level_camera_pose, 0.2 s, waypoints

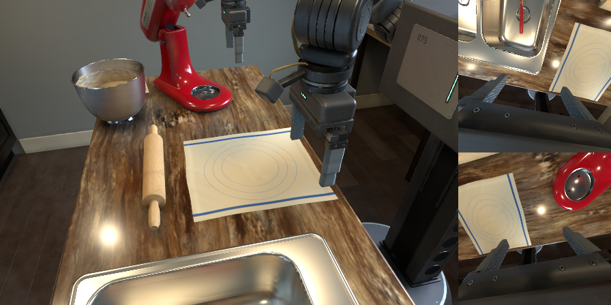R 4 339 905, 0 100 0, -20 0 98, 110. L 120 321 400, 0 100 0, -20 0 98, 110. Base. Camera 596, -2 62 79, 100 3 0
R501585476500600500480500598110 L530580350500600500480500598110 B500500500

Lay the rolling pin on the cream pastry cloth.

hold
